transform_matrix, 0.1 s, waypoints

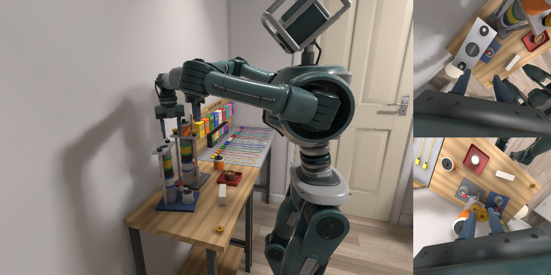R 452 -172 360, 0 0 -100, -55 83 0, 28. L 521 -12 333, 0 0 -100, -92 -40 0, 50. Base. Camera 209 846 608, 18 -93 -31, -98 -18 -5
right matrix: -0.833 -0.554 0.001 0.452 -0.554 0.833 -0.001 -0.172 0.000 -0.001 -1.000 0.360; gripper: 0.028
left matrix: 0.402 -0.915 -0.002 0.521 -0.915 -0.402 -0.001 -0.012 0.000 0.002 -1.000 0.333; gripper: 0.050
base: 0.000 0.000 0.000

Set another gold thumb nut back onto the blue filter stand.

right matrix: -0.835 -0.550 0.003 0.457 -0.550 0.835 -0.006 -0.155 0.001 -0.007 -1.000 0.356; gripper: 0.018
left matrix: 0.672 -0.741 -0.013 0.460 -0.741 -0.672 -0.003 0.018 -0.006 0.011 -1.000 0.283
